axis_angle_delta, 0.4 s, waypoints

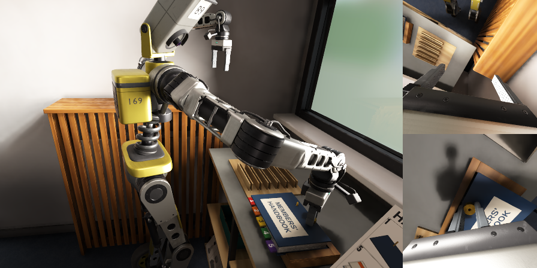R 372 -495 89, 0 0 -100, -91 -41 -1, 23. L 375 151 467, 0 0 -100, 0 100 0, 110. Base. Camera -180 -840 590, 40 83 -39, 91 -42 4

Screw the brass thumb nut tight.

right position: -0.1 -0.2 0.1; rotation: 0.00 0.01 -1.00 49.6; gripper: 0.0
left position: 0.0 0.0 0.0
base: -0.1 0.0 0.0
